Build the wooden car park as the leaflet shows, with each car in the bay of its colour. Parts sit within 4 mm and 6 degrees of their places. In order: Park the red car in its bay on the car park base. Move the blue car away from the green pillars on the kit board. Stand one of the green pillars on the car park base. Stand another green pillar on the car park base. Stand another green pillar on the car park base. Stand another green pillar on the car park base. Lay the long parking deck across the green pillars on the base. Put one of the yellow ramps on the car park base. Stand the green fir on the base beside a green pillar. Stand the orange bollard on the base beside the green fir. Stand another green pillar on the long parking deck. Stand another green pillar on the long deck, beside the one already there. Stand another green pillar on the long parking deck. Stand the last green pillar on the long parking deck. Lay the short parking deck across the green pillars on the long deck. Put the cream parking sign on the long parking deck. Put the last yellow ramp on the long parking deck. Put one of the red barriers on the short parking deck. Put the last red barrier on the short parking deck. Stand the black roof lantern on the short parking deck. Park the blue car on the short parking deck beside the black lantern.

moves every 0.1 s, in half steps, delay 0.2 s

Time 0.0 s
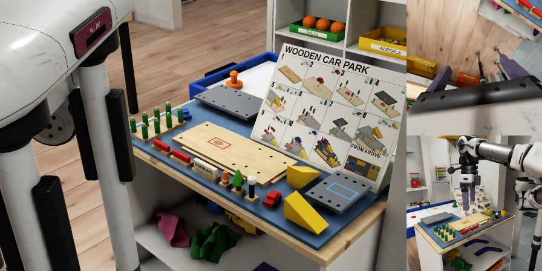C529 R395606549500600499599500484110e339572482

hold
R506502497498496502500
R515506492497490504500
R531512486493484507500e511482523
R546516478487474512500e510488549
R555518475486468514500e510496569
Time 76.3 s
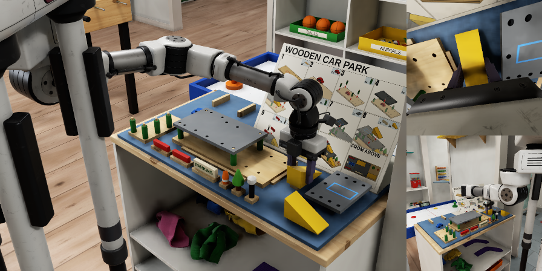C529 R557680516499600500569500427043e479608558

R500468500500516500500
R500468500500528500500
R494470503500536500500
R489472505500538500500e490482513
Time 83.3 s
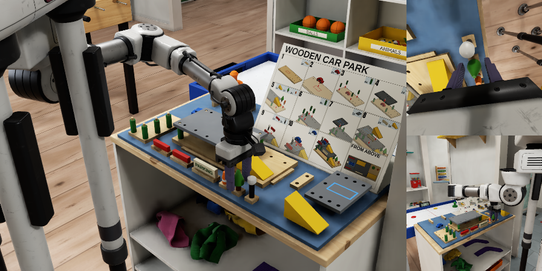C529 R517678508499600499427499431046e459604576

R500498500500500500460
R500498500500500500460
R500500500500500500460
R500500500
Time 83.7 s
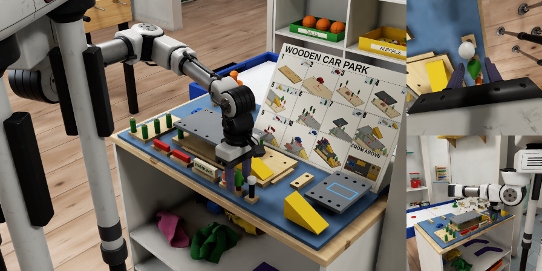C529 R517679508499600499427499431046e459604576

R500500500500500500462
hold
R500498500
R500486500
R500470500
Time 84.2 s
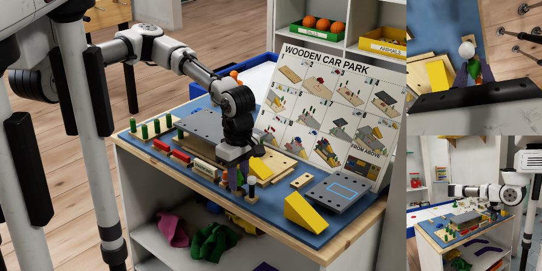C529 R517679508499600499427499431029e459604576

R500448502
R503432506
R515438522
R529456543e493472505
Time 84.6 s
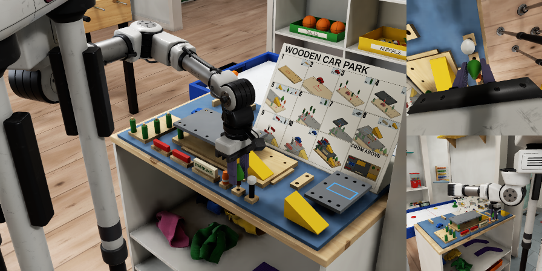C529 R517673508499600499427499431029e459601577

R546478565e489480507
R556492580e493490505
R561500585
R561500585
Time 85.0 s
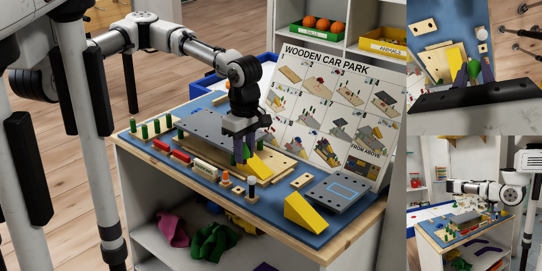C529 R523663517499600499427499431029e457596578

R559504586
R556512582e507506495
R544530565e511508493
R530546545
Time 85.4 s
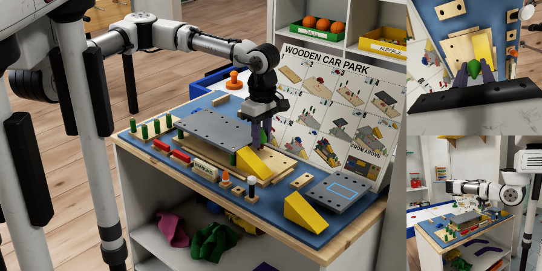C529 R535663535499600499427498431029e457597578

R517550522
R507540509
R502522502
hold
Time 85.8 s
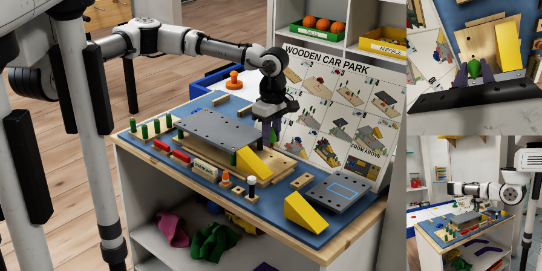C529 R542671545499600499427498431029e459601577

hold
hold
R500502500
R500508500
R498512498502500498500
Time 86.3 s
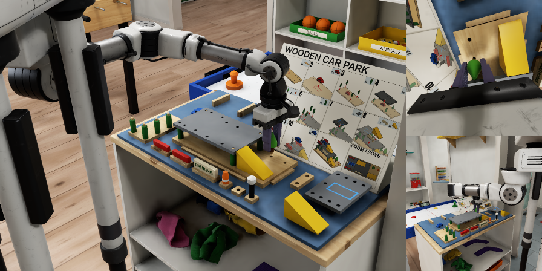C529 R542674545499600499427499431029e459602576

R498512498
R500512500
R500512502
R500512500
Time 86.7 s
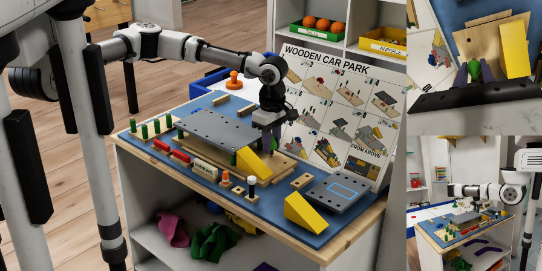C529 R542676545500600500427500431029e458603577

R500508500
hold
hold
R500500500500500500518
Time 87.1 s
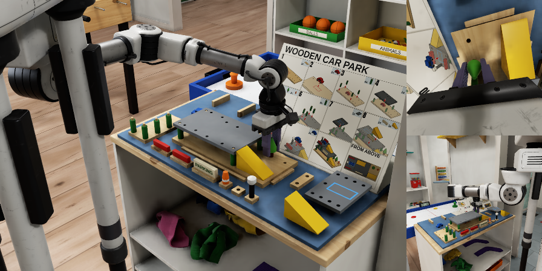C529 R542678545500600500427500431029e459604576

hold
hold
hold
hold
hold
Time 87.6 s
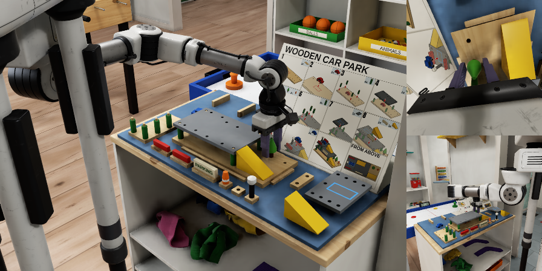C529 R542678545500600500427500431038e459605576

hold
R500486500
R500466500500500500488e502480502
R496440497e500466504
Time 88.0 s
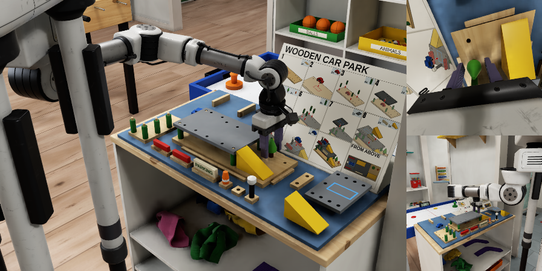C529 R542678545500600500427500431047e459605576

R489420491e495458507
R468430472e483462512
R444458450e474474517
R424482435498500502500e470488520
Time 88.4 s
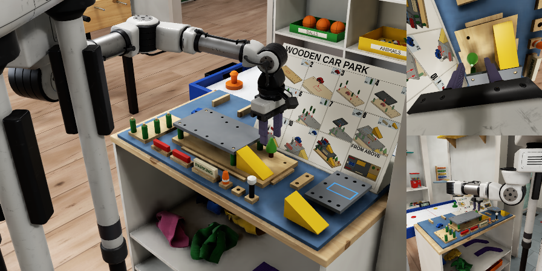C529 R541667544500600500427500431046e458598577

R415492428e470492516
R412498424e477496511
R412500424e479500511
R424518435e489508505
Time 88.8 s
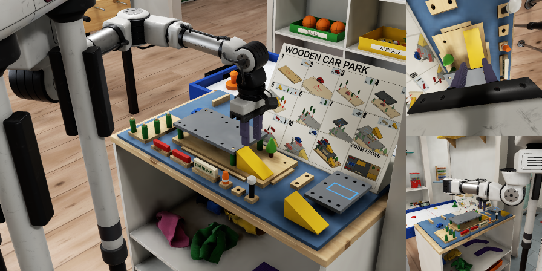C529 R525661530500600500427500431035e452594581

R439540449
R464552468
R482548484
R493532495
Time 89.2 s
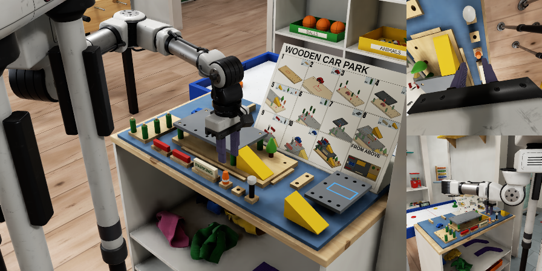C529 R511664518500600500428500431035e448596582

R500514498
hold
R500500500
hold
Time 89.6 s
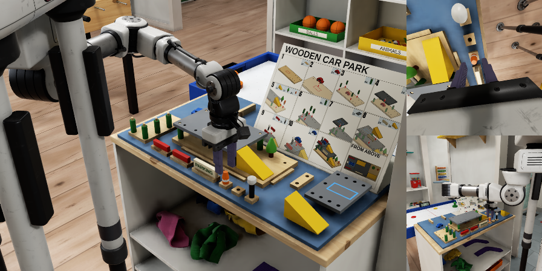C529 R509671516499600500428499431035e449600582

hold
R500518500
R500536500
R500544500e504514498
R500540502e505512495
R500526502e502510498
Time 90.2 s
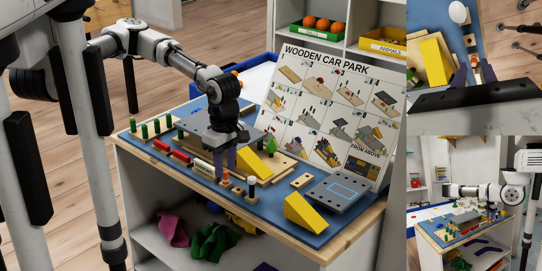C529 R509675516499600499427499431035e449602582

Re498506500
hold
R500498500502500500466
hold
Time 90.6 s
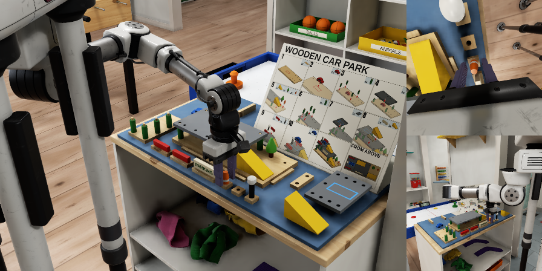C529 R509680516499600499427499431035e449604582

hold
hold
hold
hold
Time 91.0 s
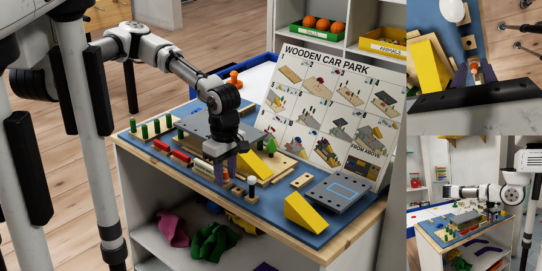C529 R509680516499600500427500431031e449604581

R500498500
R500486500
R500470500
R502446502
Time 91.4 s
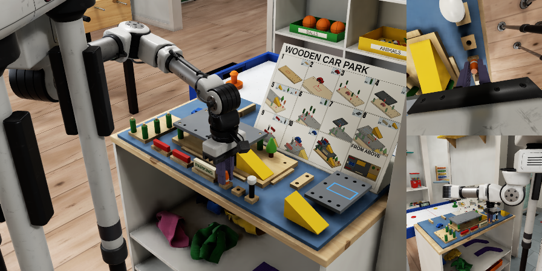C529 R509680516499600500427500431017e449604581

R506432503
R526438513
R549458522e515474494
R575480535e525486489
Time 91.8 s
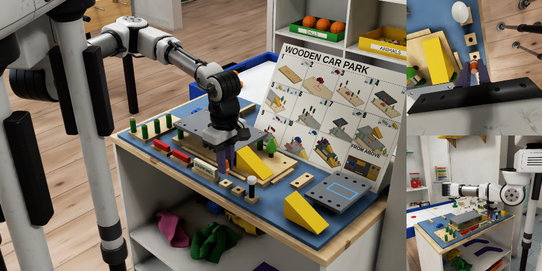C529 R509672517499600500428500431017e449599582

R590492541e536494482
R596498545
R598500546
R596506545
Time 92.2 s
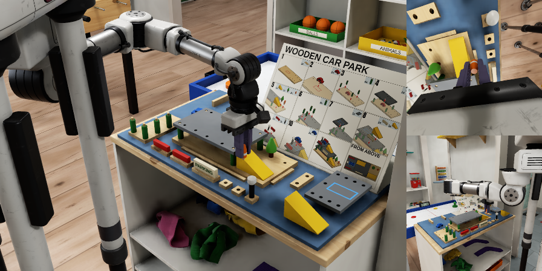C529 R523664523499600500427499431017e454596580

R592512543500500498500e546508468
R573530535e541512471
R551546524
R528550513
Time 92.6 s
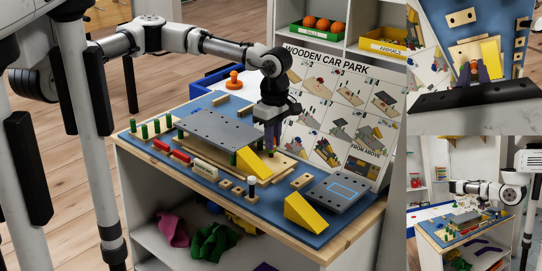C529 R541665532499600500427499431017e464598573

R511540507
R502524502
hold
hold
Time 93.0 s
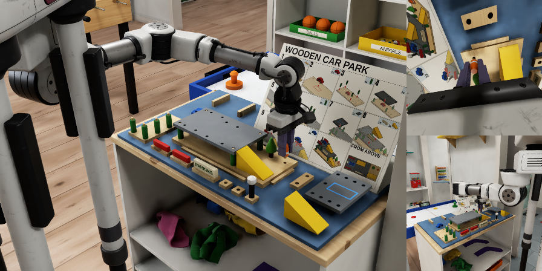C529 R550674537499600500427499431017e468603570

hold
R500502500
R500506500
R500510498
R500512498
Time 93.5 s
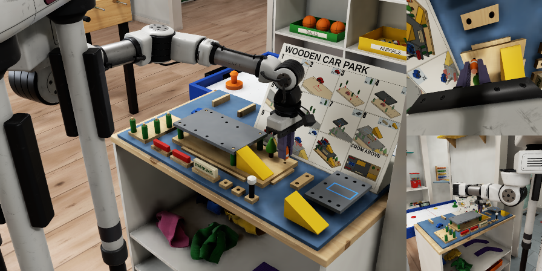C529 R550675537500600500427500431017e468603570

R500512500
R500512502
R500510500
R500512500
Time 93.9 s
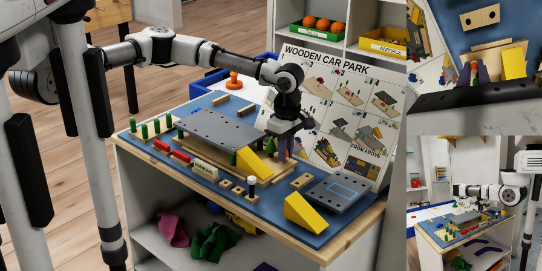C529 R550678536499600500427499431017e468605570

R500508500
hold
hold
R500502500500500500517
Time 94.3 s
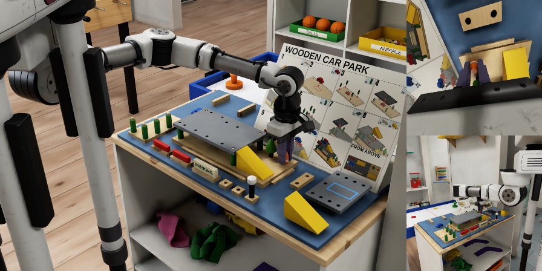C529 R550680536499600500427500431017e468606570

hold
hold
hold
hold
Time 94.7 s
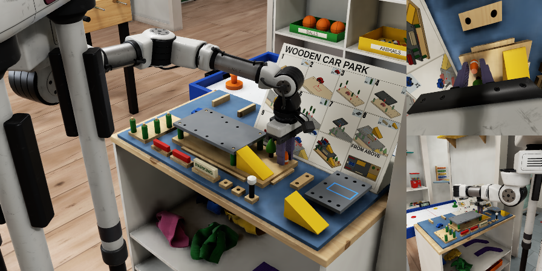C529 R550680536500600500427500431032e468606570

hold
R500490500
R500474500
R498450500e495468507
R493426505e495456509
R476424519e476460521
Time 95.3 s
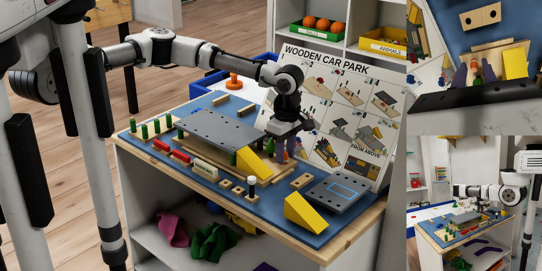C529 R550678536500600500427500431034e468605570

R452450536e454470536
R430478553
R417492560
R413494565e407492550
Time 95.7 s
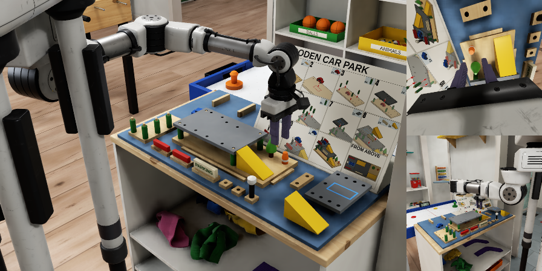C529 R545664540500600500427500431034e462597574

R411498565e406492542
R411498565e404496536
R411498565e403498530
R411498565e400494524
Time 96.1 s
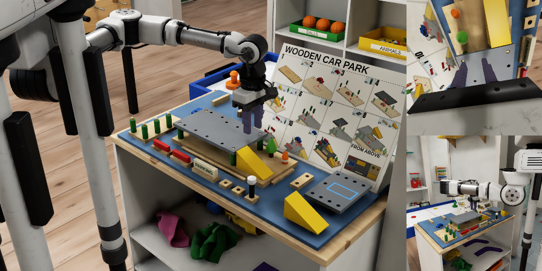C529 R527663553500600500427500431034e443595585

R411498565
R411498565
R411500565
R411498565
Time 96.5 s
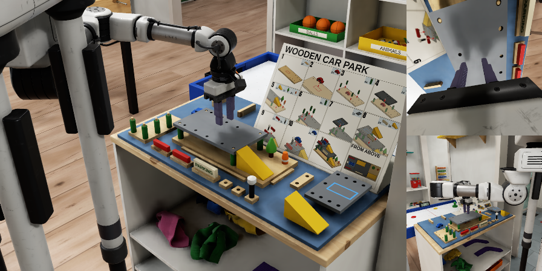C529 R509662567500600500427500431034e422594590

R411498565
R413498565
R413498565
R415502563
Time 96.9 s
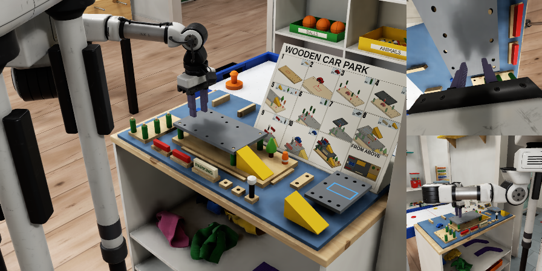C529 R492662578500600500427500431034e400595590

R422508558
R441518543
R467528524
R487526510e494484499
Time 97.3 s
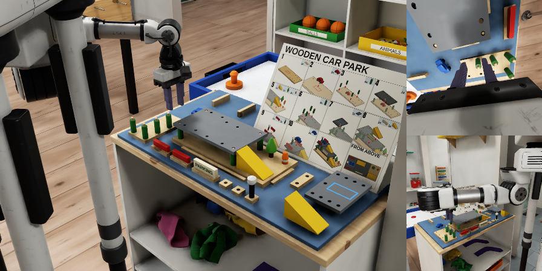C529 R472662593500600499427500431034e383596586

R498514502e504474502
R500502500e504486502
hold
hold
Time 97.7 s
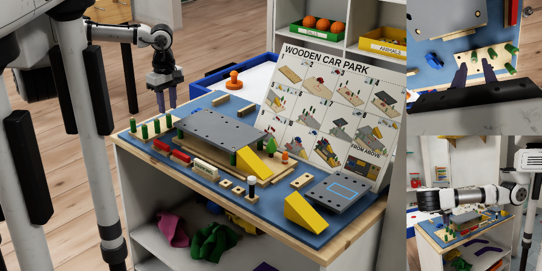C529 R468667596500600500427500431034e379595585

R500510500
R500524500
R500538500
R500546500
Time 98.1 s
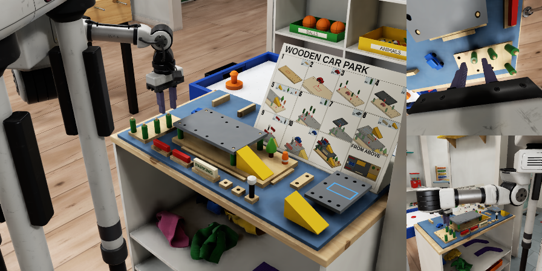C529 R468668596500600500427500431034e379595585

R500542500
R500530500
R500516500
hold
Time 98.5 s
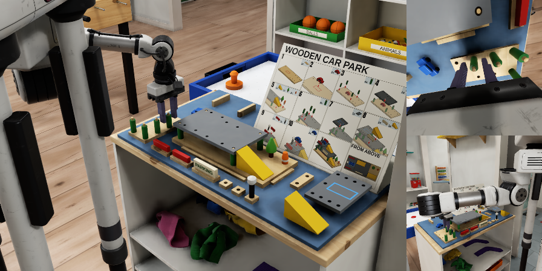C529 R468676596500600499427499431034e380600585

hold
R500500500500500500466
hold
hold
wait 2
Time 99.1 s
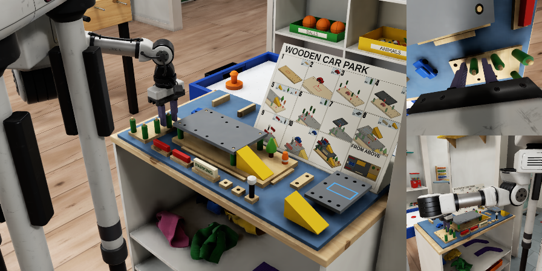C529 R468678596500600499427499431034e380601585

hold
R500496500
R500484500
R500466500e498478500
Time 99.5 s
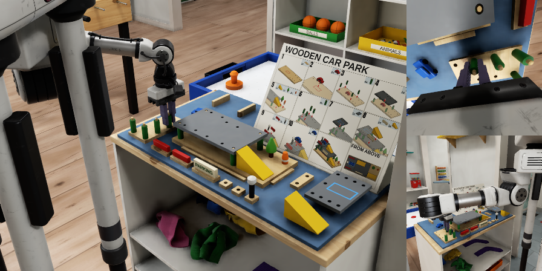C529 R468678596500600499427499431017e380601585

R502436500e500460502
R508416497
R531420488
R560438481
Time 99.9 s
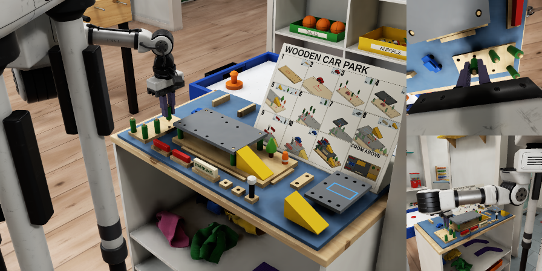C529 R468668596500600500428500431017e380597585

R587464471e583478522
R603482467e601488522
R609490465e607496517
R609492465e606504511
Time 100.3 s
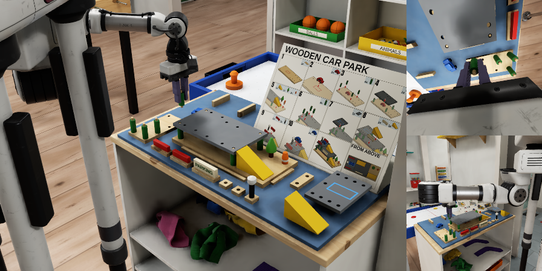C529 R482657592499600499427499431017e390591588

R601496466e601502504
R589504469e589504499
R560518481
R529528490
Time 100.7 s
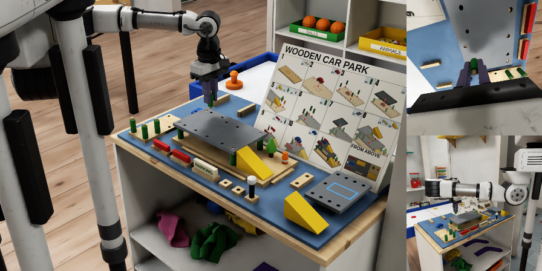C529 R504656585499600500427499431017e412590590

R508526497
hold
hold
hold
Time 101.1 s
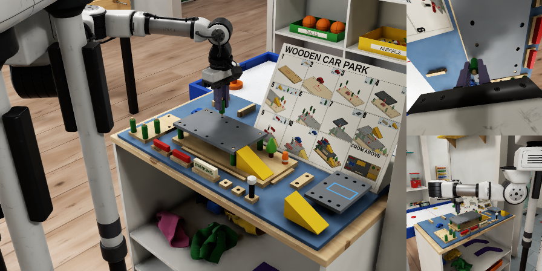C529 R510660583499600500427499431017e420593590

hold
hold
R500498502
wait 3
R500502500
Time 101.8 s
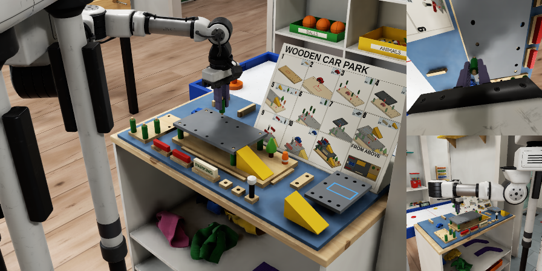C529 R510660583500600500427499431017e420593590

R500506500
R500510498
R500512498
R500512498
R500512500
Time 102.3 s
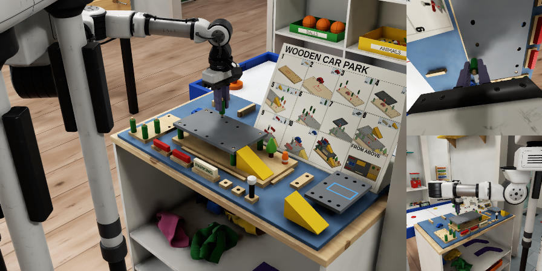C529 R510661583500600500427499431017e420594590

R500512500
R500510500
R500508500
hold
